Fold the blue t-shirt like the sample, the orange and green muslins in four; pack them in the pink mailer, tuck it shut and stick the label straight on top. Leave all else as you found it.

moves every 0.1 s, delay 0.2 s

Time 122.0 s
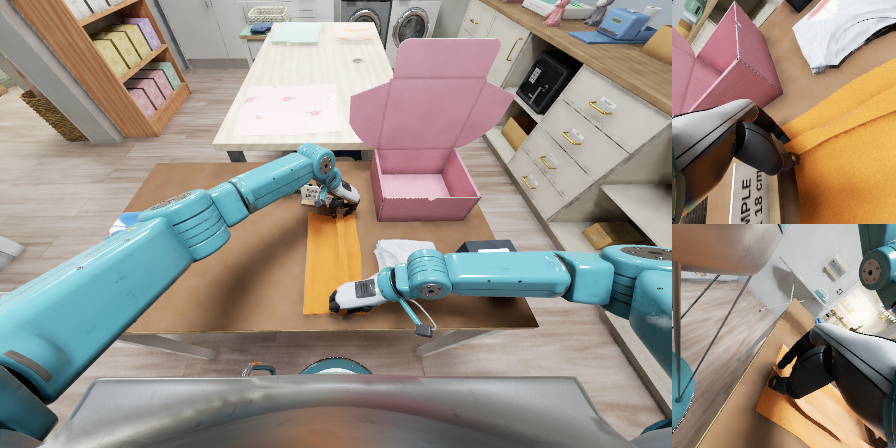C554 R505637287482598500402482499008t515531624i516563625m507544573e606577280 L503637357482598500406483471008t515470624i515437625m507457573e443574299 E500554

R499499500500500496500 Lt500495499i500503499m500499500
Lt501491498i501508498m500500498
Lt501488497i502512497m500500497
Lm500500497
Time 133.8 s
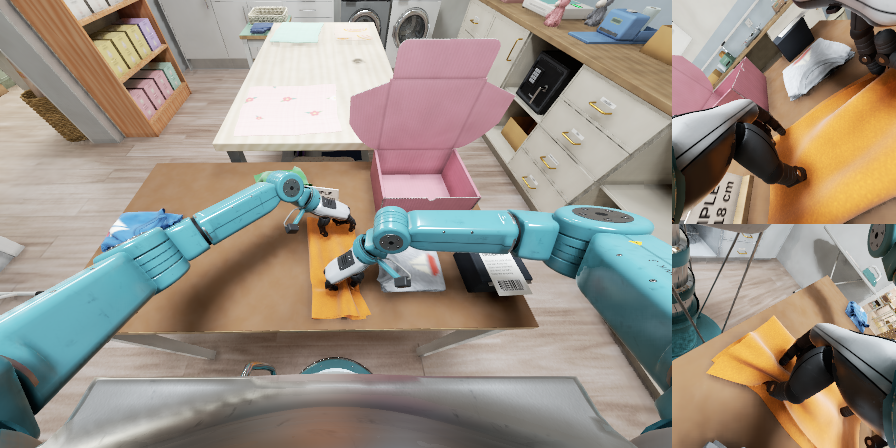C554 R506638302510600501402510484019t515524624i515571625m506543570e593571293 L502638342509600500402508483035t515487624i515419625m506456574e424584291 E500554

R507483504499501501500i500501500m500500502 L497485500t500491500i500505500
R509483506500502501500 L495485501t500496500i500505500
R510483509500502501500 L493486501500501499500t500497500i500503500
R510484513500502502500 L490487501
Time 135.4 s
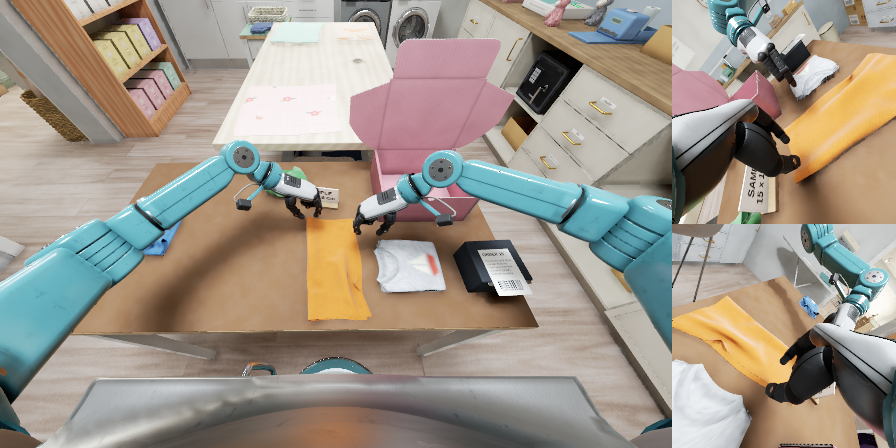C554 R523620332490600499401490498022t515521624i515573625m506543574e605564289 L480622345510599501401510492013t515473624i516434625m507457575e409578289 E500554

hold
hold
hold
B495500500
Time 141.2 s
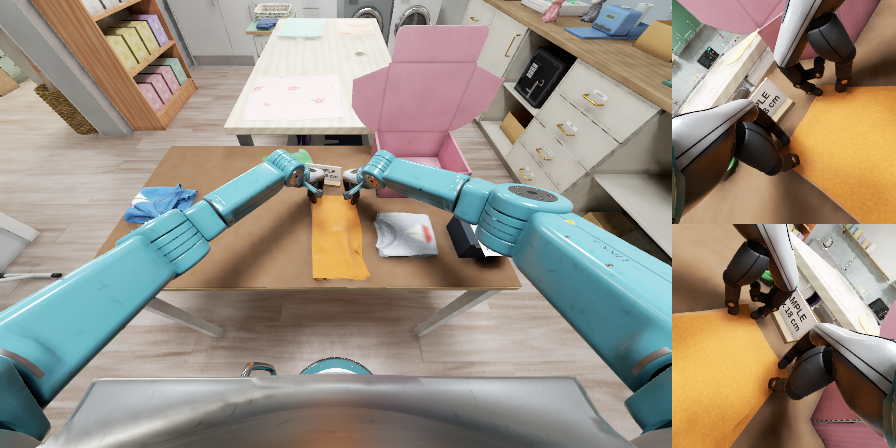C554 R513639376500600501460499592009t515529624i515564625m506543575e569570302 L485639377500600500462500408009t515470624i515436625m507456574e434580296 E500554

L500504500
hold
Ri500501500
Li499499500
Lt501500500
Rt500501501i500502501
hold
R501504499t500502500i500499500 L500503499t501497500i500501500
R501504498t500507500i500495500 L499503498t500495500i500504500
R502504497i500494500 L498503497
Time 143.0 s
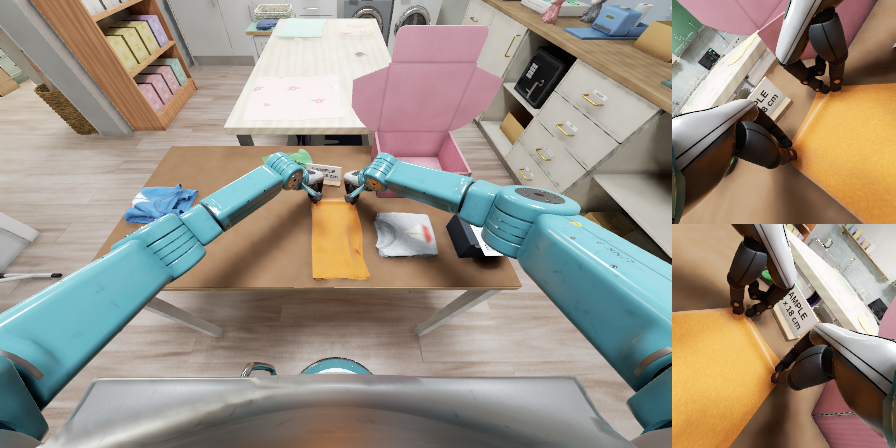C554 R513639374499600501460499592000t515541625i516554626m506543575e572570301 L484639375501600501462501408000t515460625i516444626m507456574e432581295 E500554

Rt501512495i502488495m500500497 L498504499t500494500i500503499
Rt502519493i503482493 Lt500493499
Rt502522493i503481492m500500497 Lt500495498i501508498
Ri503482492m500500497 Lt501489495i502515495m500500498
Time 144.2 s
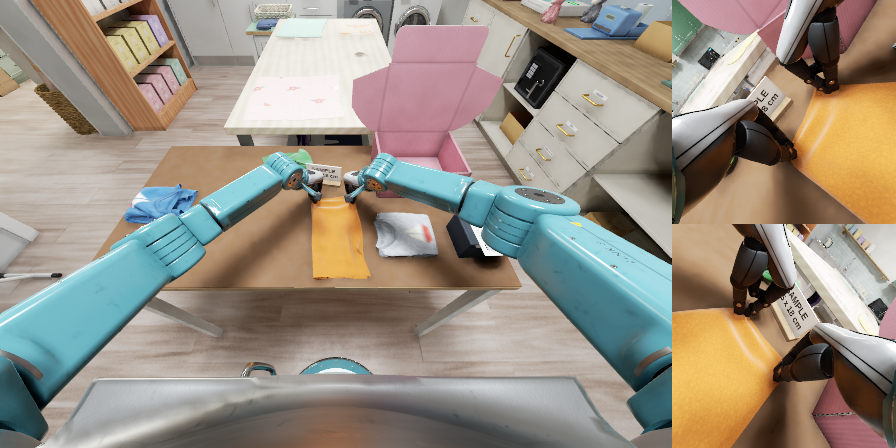C554 R513639374499600500460499592000t513543625i517551626m506544566e572570301 L484639375501600500462500408000t515460625i517447626m507456568e432581295 E500554

R500489500m500501498 L500489499500500501500m500500497
R499484499i503480491m500501498 L500484498m500500497
R500482498501500500500 L500481496m500499498
R500482495502500500500 L501481493501501500500m500499498
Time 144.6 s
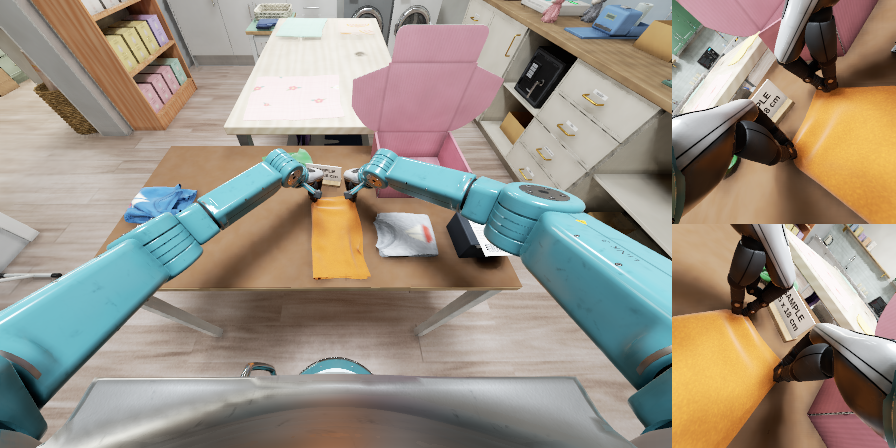C554 R513634373500600500461500592000t512543625i517551625m506545564e573568301 L484634374499600500462500408000t515460625i517447626m507456564e430580295 E500554

R501482491503500500500t503501499i499500500m500499501 L501481490503501500500
R501483488504500500500t503500499m500498505 L501483488504500500500
R501485487504500500500i500499500m500498507 L501485487505500500500
R501489488504500500500t502505498i501495499m500499507 L502489487504500500500
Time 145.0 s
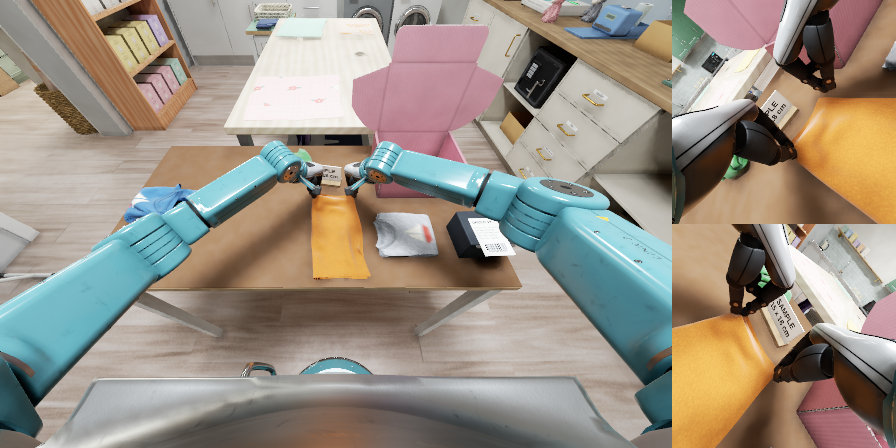C554 R514627370500600504461496592000t514542625i516553626m506544565e579566301 L484627370499600504461504408000t515460625i517447626m507455563e425580293 E500554

R501492490504500500500t501505498m500500504 L501493489503500500500
R501495493 L501495493502500500500
R501498496501500500500t501504498 L500498497
Ri500498499 L500500499
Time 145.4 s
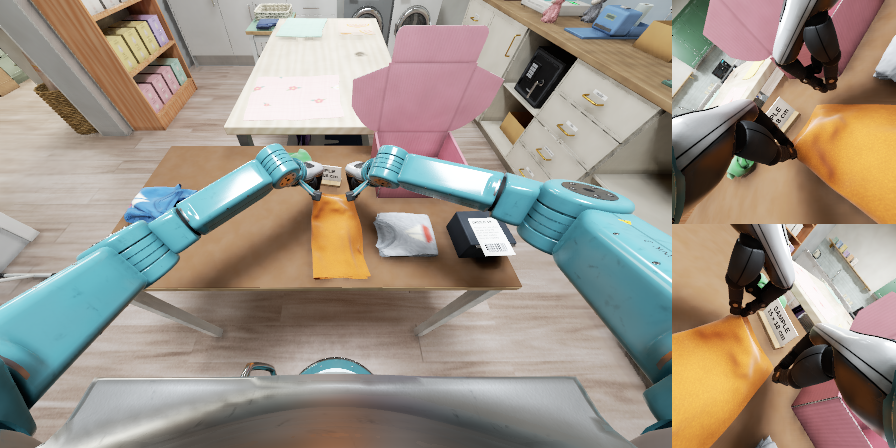C554 R514624366500600510461491592000t514541625i517551626m506543571e584566299 L485624366499600509461508408000t515460625i517447626m507455563e421582291 E500554

R500501500t501504499
Rt501503499i501500500
Rt501502499i500502500m500500501
Rm500500502
Rt501503499
Rt501504499i500501500
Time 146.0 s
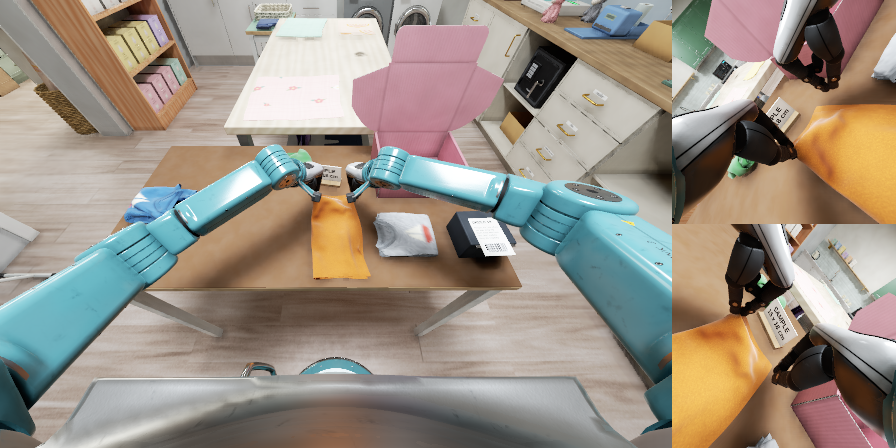C554 R514624366500600510461491592000t514538625i518550625m506543573e585566299 L485624366499600509461508408000t515460625i517447626m507455563e421582291 E500554

hold
hold
hold
hold
hold
Ri500502500
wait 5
Rt501503499
hold
hold
R499501502499500500500t501503499i500503501 L500502502
R499503504497500500500t500497500i499508502 L500505505498500500500
R498506507496500500500t500489500i498516502m500500501e490495505 L500508508496500500500
R498508509496500500500t501484500i498520501 L500509510496500500500
R497509511496500500500i498518500 L500511511496500499500
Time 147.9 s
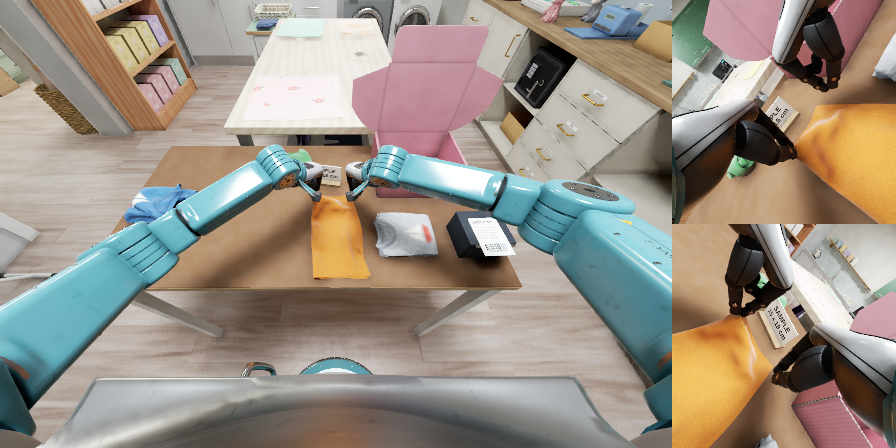C554 R514625367500600506461494592000t514536624i517555627m506543574e582566300 L485626368499600506461505408000t515460625i517447626m507455563e423582292 E500554

R497512511496499500500t501493500 L499513511496499499500
R496513511497499500500i499503498 L499515511497499500500
R497514509498500500500t500501500 L499515510
R498513508t500501500 L499513508
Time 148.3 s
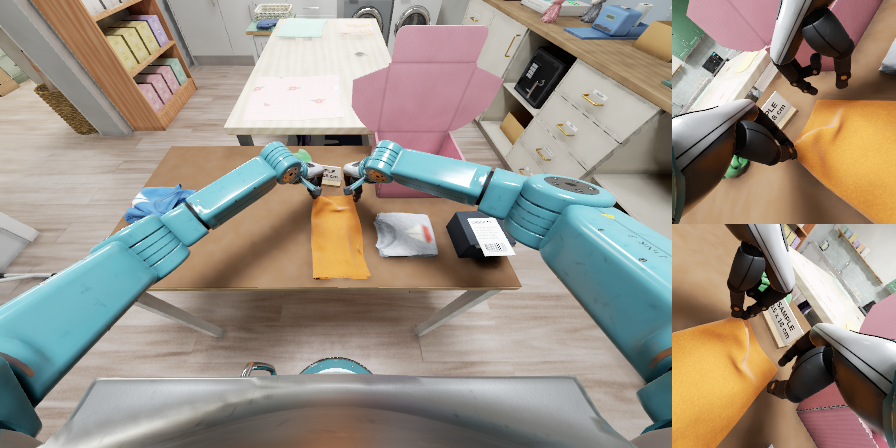C554 R512630372500600500460500592019t515523624i515572626m506543574e576566302 L485631372500600500462500408000t515460625i517447626m507455563e428580294 E500554

R498512506 L498511506
R498510505 L499509504
R499508503 L500506503
R500504502t500501500 L500503502
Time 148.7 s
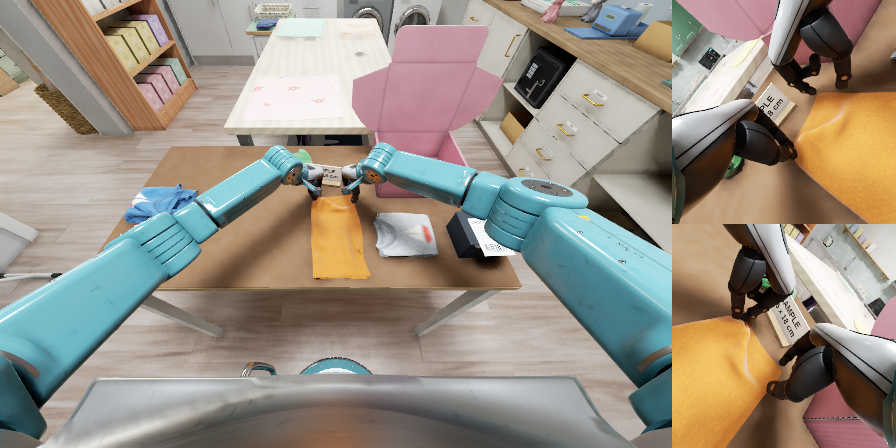C554 R511634374500600500461500592018t515524624i515570625m506543574e570568302 L484636375500600500462500408000t515460625i517447626m507455563e431581295 E500554

hold
R500500500
hold
hold
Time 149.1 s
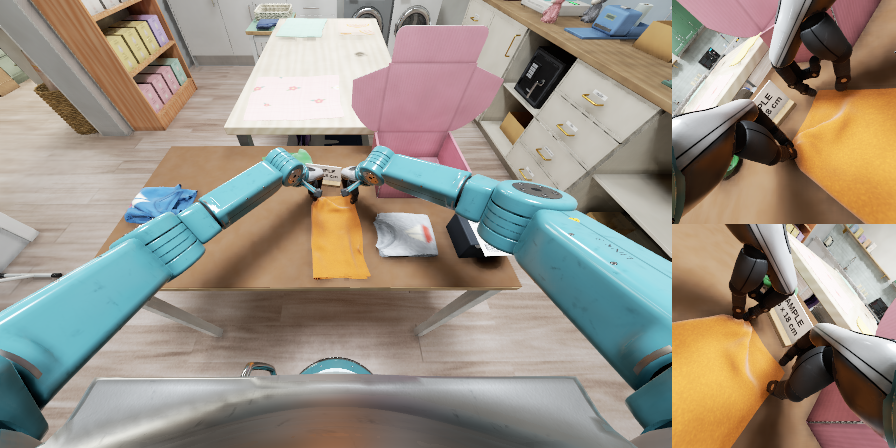C554 R511636375500600500461500592017t515525624i515570625m506543574e570569302 L484637375500600501462500408000t515460625i517447626m507455563e432581295 E500554

R499501500
R498502500
R497503500
R498503500
R498503500
R497503500
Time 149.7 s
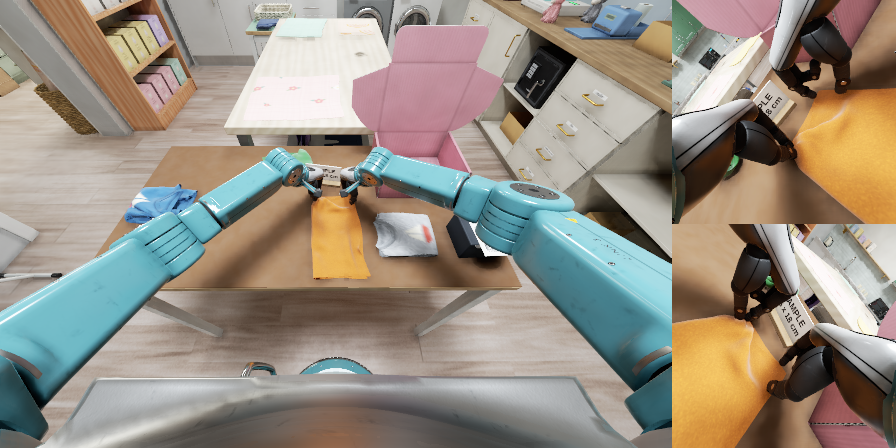C554 R511637375500600500461500592017t515525624i515570625m506543574e568569302 L484637375500600501462500408000t515460625i517447626m507455563e432581295 E500554

hold
hold
hold
hold
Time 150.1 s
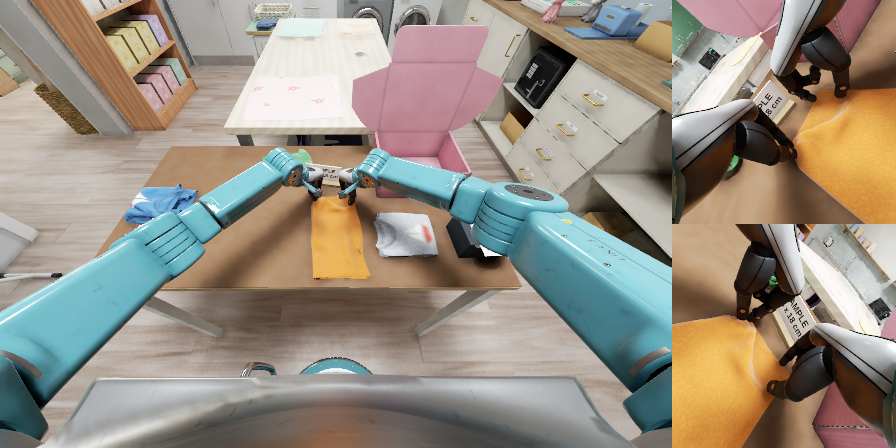C554 R510638375500600500461500592017t515525624i515570625m506543574e567570302 L484637375500600501462500408000t515460625i517447626m507455563e432581295 E500554

R500503500
R500505500
R500506500
R500505500i500499500
R500504500
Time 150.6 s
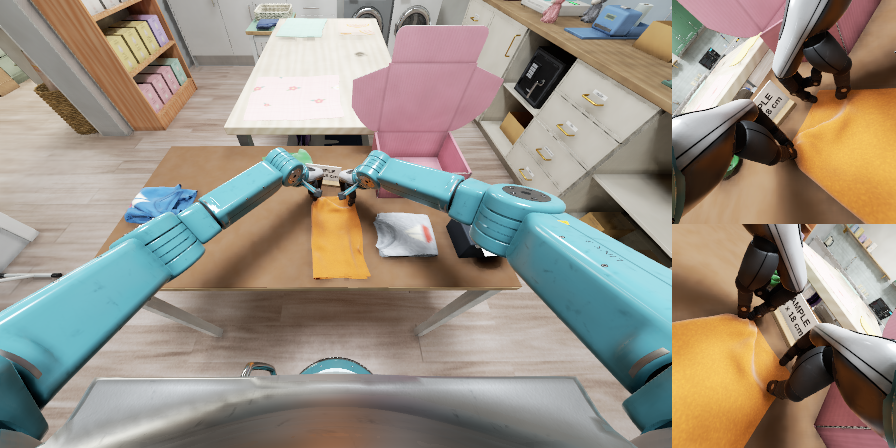C554 R510639375500600500461500592017t515525624i515570625m506543574e567570301 L484637375500600501462500408000t515460625i517447626m507455563e432581295 E500554

R501505499i500499500
Ri500498500
R501504499
Ri500497500
hold
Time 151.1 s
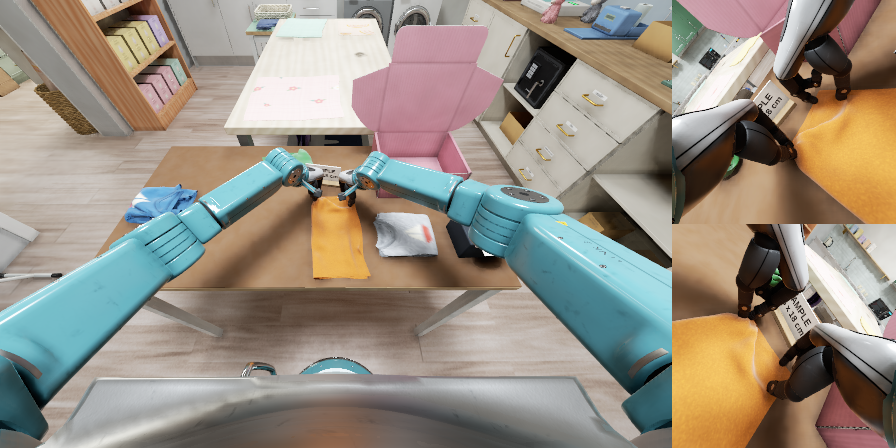C554 R510639375500600500461500592016t515525624i515568626m506543574e567570302 L484637375500600501462500408000t515460625i517447626m507455563e432581295 E500554

Rt501501500
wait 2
Rt500506500i500494500
R502504498t500505500
R502504497t500505500i500494500
R502504496t500505500i501493500
R502504496t500505500i501493500
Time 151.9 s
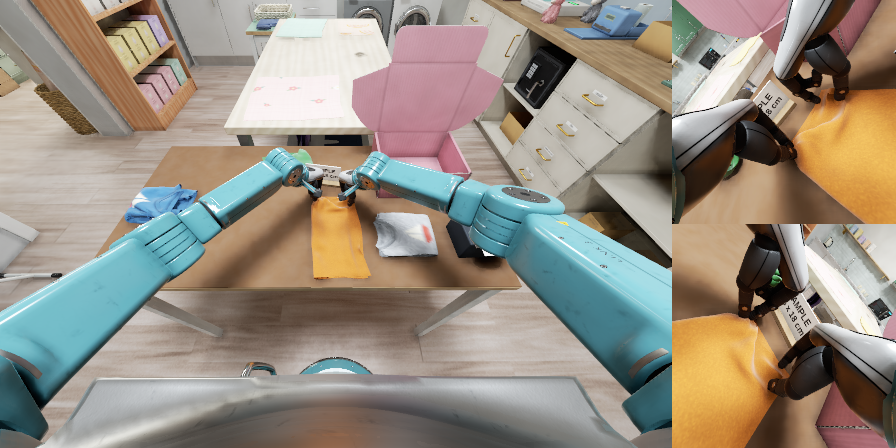C554 R510639375500600500461500592009t515529625i515563626m506543574e567571301 L484637375500600501462500408000t515460625i517447626m507455563e432581295 E500554

R503505496t500505500i501493500
R503505496t500506500i501492500
R502505496t500506499i501492499
R502505497t500506500i501492499
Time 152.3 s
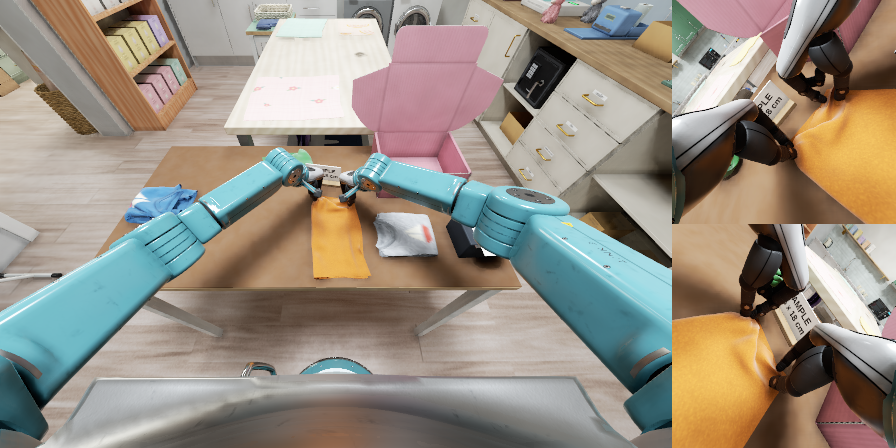C554 R510639373500600501461499592000t515535625i516556627m506543574e569571301 L484637375500600501462500408000t515460625i517447626m507455563e432581295 E500554

R502504498t500506500i501492498
Rt500506500i500497499
Rt500505498i501493498
Rt501512495i502486495m500500498
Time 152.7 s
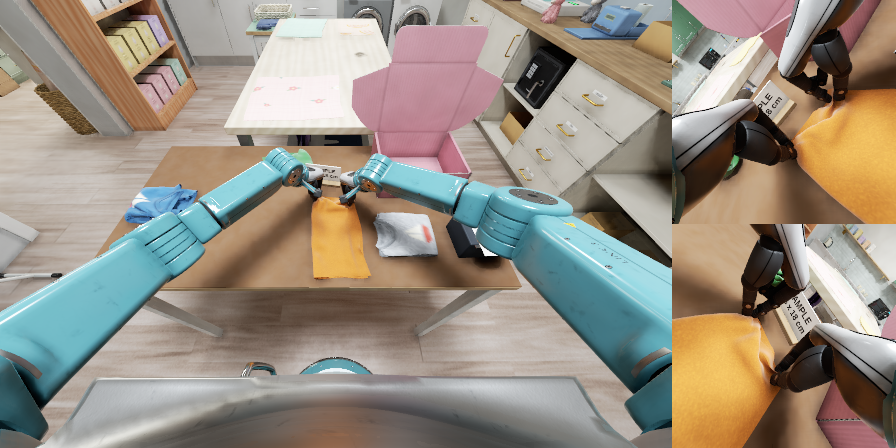C554 R510639373500600500461500592000t515537626i516553626m506543574e570571301 L484637375500600501462500408000t515460625i517447626m507455563e432581295 E500554

Rt502518493i504480492m500500497
R501504499t502521492i504479491m500500497
Rm500500497
Rm500500497
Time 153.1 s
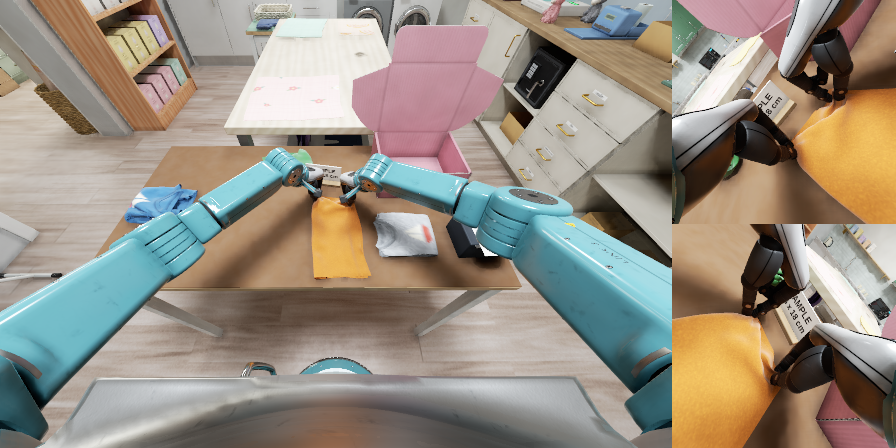C554 R510639373500600500461500592000t515537625i516552626m506543571e570571301 L484637375500600501462500408000t515460625i517447626m507455563e432581295 E500554

Rm500500497
Rm500500497
Rm500500497
Rm500500497
Rm500500497
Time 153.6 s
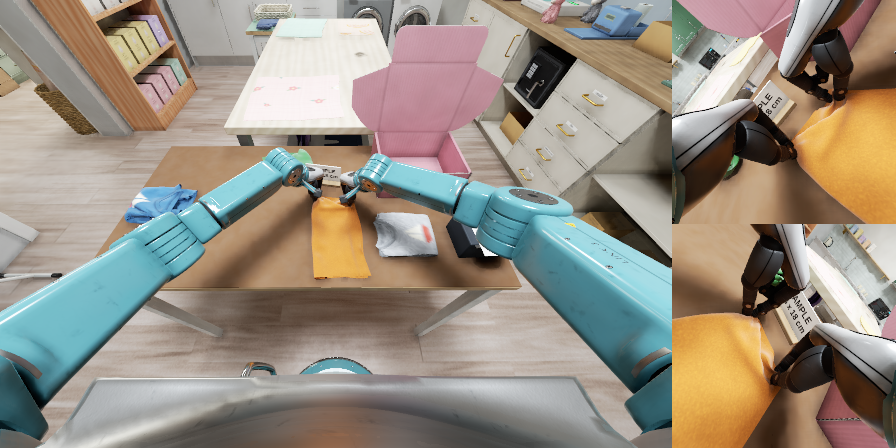C554 R510639373500600500461500592000t515537625i516552626m506543567e570571301 L484637375500600501462500408000t515460625i517447626m507455563e432581295 E500554

Rm500500497
R501500499m500501498 L500498500
R502496499 L500495499499501500500
R502490498t502520493m500501499 L500491498
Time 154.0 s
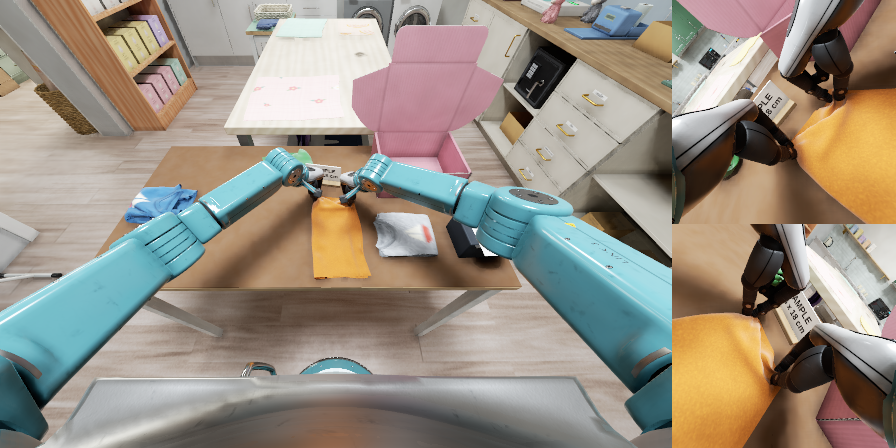C554 R511639373500600500461500592000t515537625i516552626m506544564e570571301 L484637375500600500462500408000t515460625i517447626m507455563e432581295 E500554

R501484497 L500487496
R501481495 L500484494
R502480493501501500500 L501483491501500500500e487497499
R502480490503501501500 L501483488503500500500
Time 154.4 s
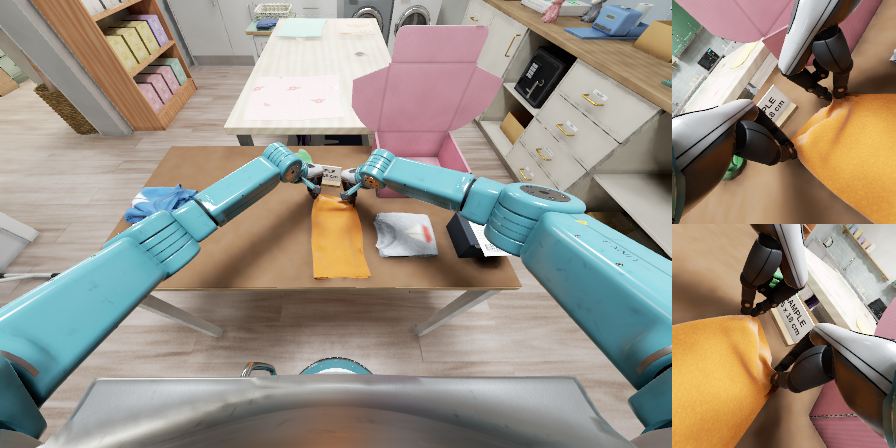C554 R511634371500600500461500592000t515537625i516552626m506545563e574569301 L484631374500600500461500408000t515460625i517447626m507455563e429580295 E500554

R501481487504500501500 L501483485505500499500
R501484485505500500500 L501485484505500499500
R502487485506500499500 L502487485505500500500
R501492488505500500500 L502490487504500500500
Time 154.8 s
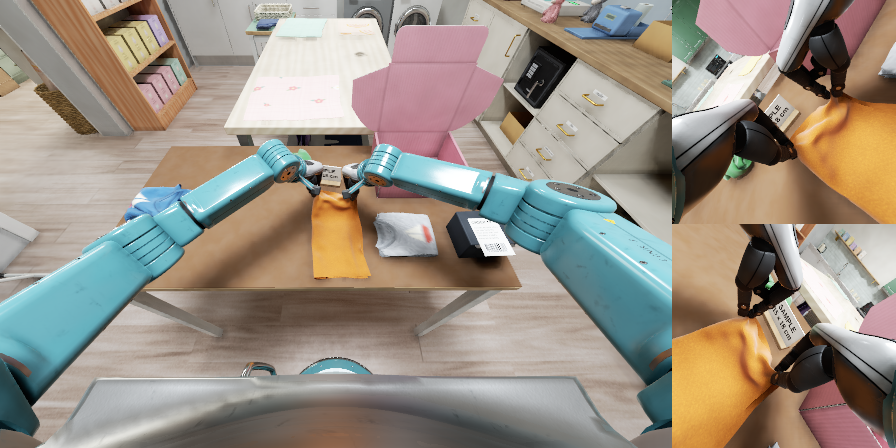C554 R512625366500600507462493592000t515537625i516552626m506545563e581567300 L485623367501600507461507408000t515460625i517447626m507455563e422581293 E500554

R501495491503500500500 L501493490504500500500
R500497495502500500500 L500497495
hold
hold
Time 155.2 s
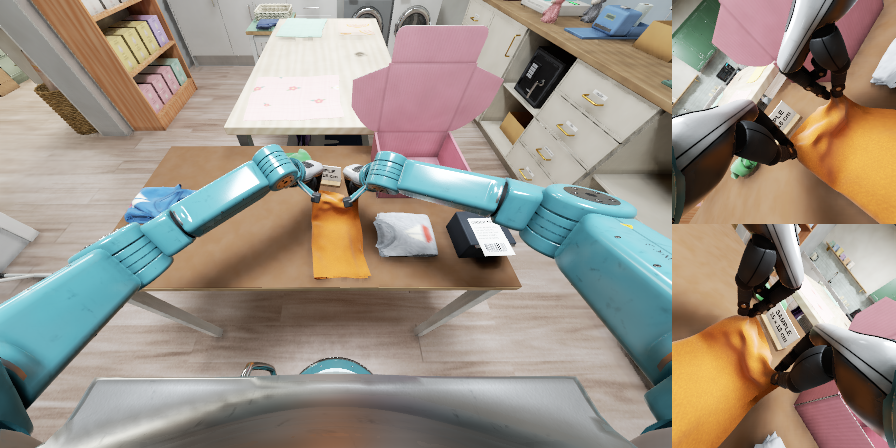C554 R512623363500599512462489592000t515537625i516552626m506545563e585568299 L485621364500599512461511408000t515460625i517447626m507455563e419582290 E500554

hold
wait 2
R501498497 L500497497501500500500
R502495493501499500500 L501494492502500500500
R502492488503499500500e510496498 L501492487503500500500
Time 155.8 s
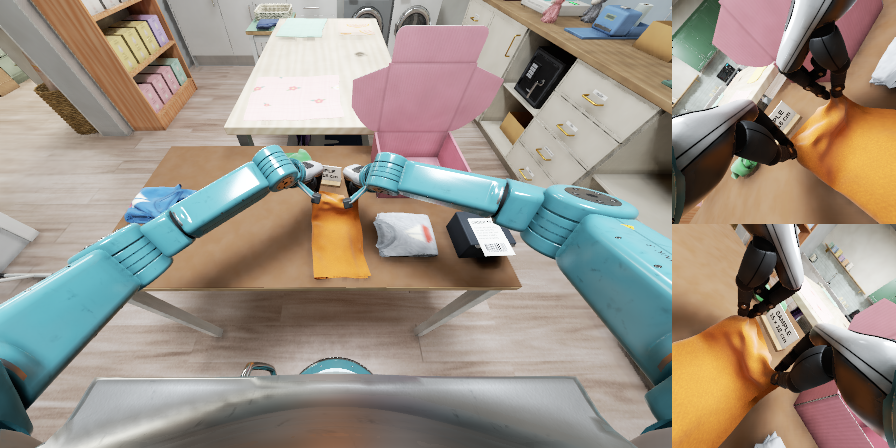C554 R512622362500599512461489592000t515537625i516552626m506545563e586568298 L485620363500599513461512409000t515460625i517447626m507455563e418582290 E500554

R502490484504500500500 L501490483504500501500
R504489481505500500500 L501489479505500501500
R504490478506500500500 L503490475506500500500
R504492477507500500500 L503492474507500500500
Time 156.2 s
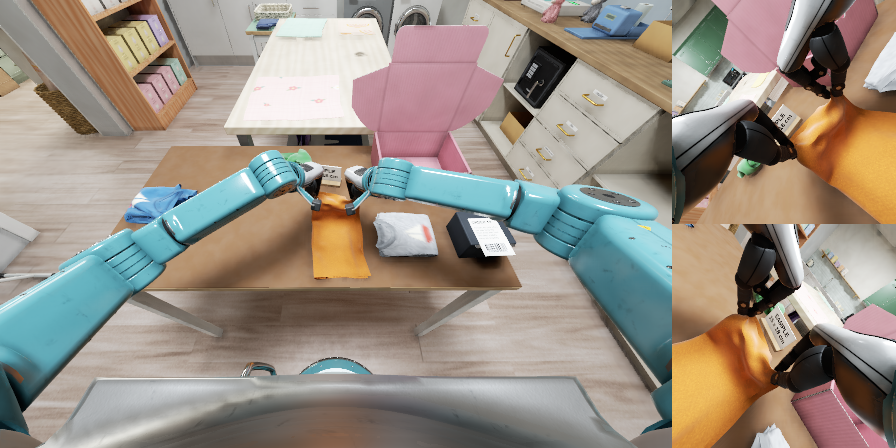C554 R514618356500598518461484591000t515537625i516552626m506545563e591567296 L486616357500598518461517409000t515460625i517447626m507455563e415584287 E500554

R504494477507500499500 L503495474507500500500e491506489
R503498477507500499500 L502498475507500500500
R503501476508500500500 L502500475507500500500
R504504475509500500500 L503504473508500501500
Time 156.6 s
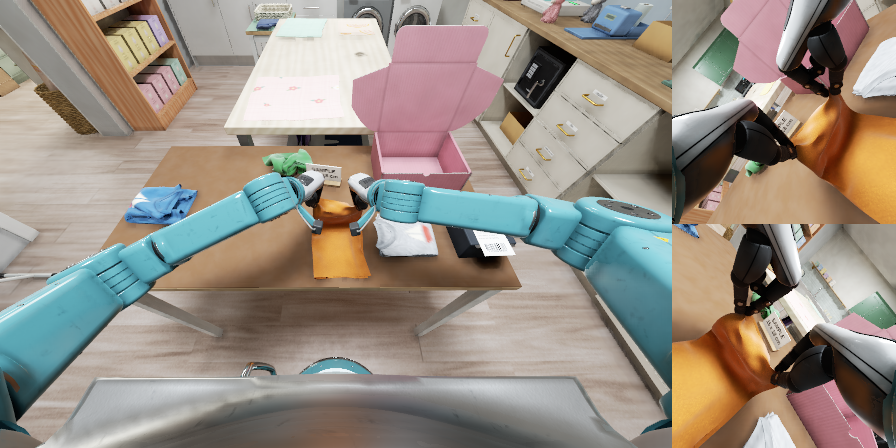C554 R515616345500596529461473588000t515537625i516552626m506545563e596570292 L487614345500595530461527412000t515460625i517447626m507455563e411587282 E500554

R504506475509500500500 L503507473510500501500
R504509475509500500500e507513488 L503510473510500500500
R503511475510500499500 L503512473510500500500
R503513477510500499500 L503513475510500500500e497513479
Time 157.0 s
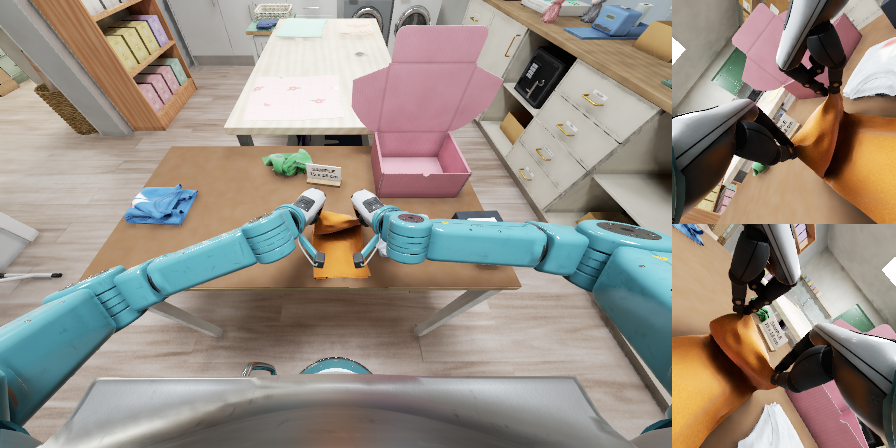C554 R517618337500591540461463584000t515538625i516552626m506545563e600575287 L488616336500591541461538416000t515460625i517447626m507455563e409593274 E500554

R503513479509500500500 L502514477509500500500
R503514482508500500500 L502516480508500500500
R502517484507500500500 L502518482507500500500
R502519485507500500500 L502520484507500500500
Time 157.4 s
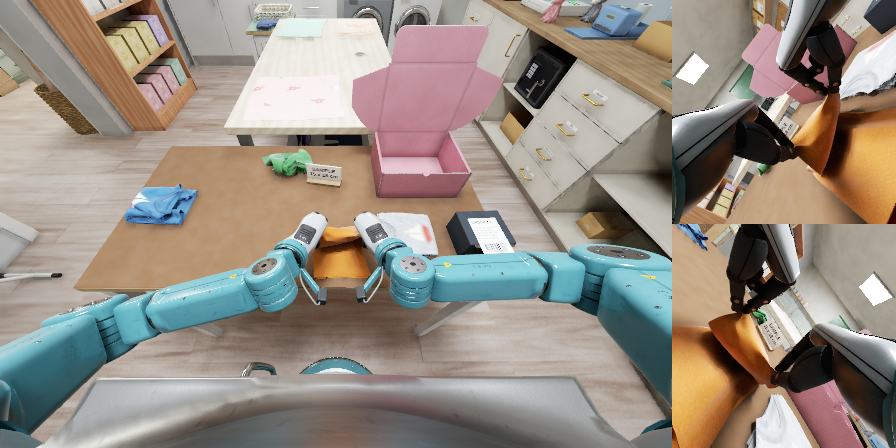C554 R518623328500585552461452578000t515538625i516552626m506545563e601582281 L489622326500585553461549422000t515460625i517447626m507455563e408599265 E500554

R502520486506500500500 L501522486506500500500
R502521489505500500500 L502522488505500500500e501507487
R502519492504500500500 L501521490504500500500e502505490
R501515494503499500500 L501517493503500500500
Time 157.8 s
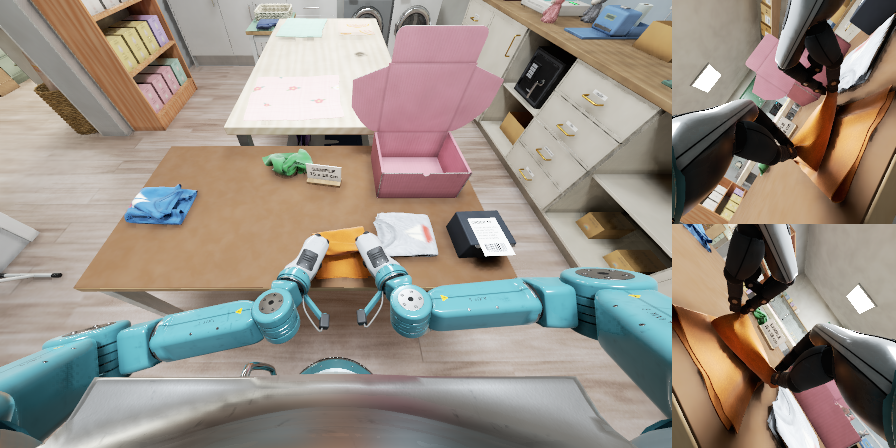C554 R519631323500580560461445574000t515538625i516552626m506545563e601588275 L490630321500580560461556427000t515460625i517447626m507455563e408602258 E500554

R500510496502500500500 L501512496
R500506498501500500500 L500506498501500500500
hold
hold
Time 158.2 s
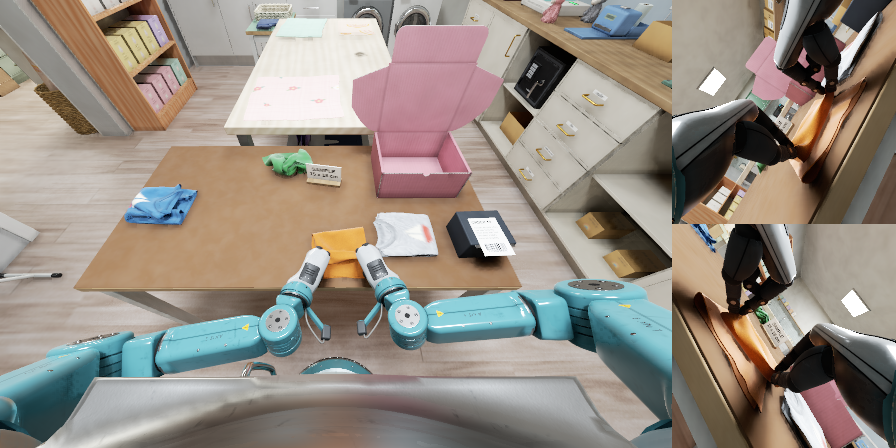C554 R519635321500578563461442572000t515538625i516552626m506545563e600590273 L490635319500578563461558428000t515460625i517447626m507455563e409604255 E500554

hold
R500500498 L500500502
R500500495e500499501 L500500503
R501500494 L500499503
R501499495 L500499503
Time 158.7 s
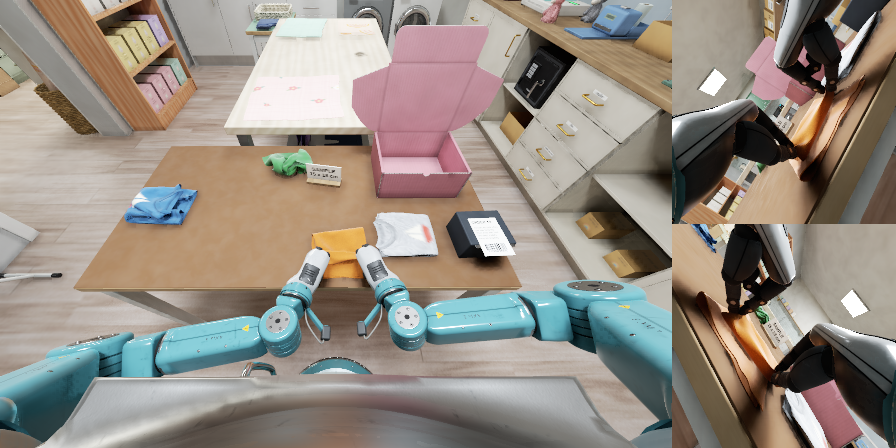C554 R519635320499578562461442572000t515538625i516552626m506545563e600590273 L490635319500578563461558428000t515460625i517447626m507455563e409604255 E500554

R501500495 L500499503
R500500495
R500500496 L500500501
hold
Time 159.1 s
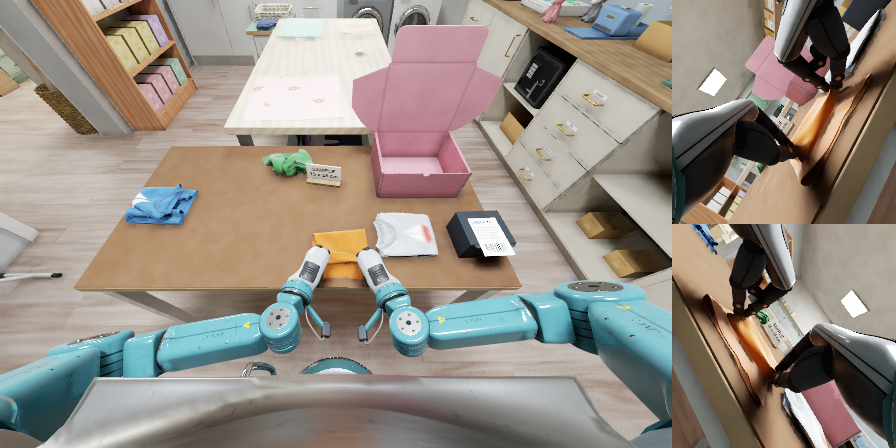C554 R519635318500578563461442572000t515538625i516552626m506545563e600591272 L490635320500578563461558428000t515460625i517447626m507455563e409603256 E500554

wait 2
Rt502517494i503482493m500500501 Lt501482493i503518493m500500501
Rt501508497i501493497m500499505 Lt501493497i501507497m500501505
Rt500497499i498507499m500501507 Lt500505499i499495499m500502508
Rt499493500i496514501m500499510 Lt500510499i499489499m500500506
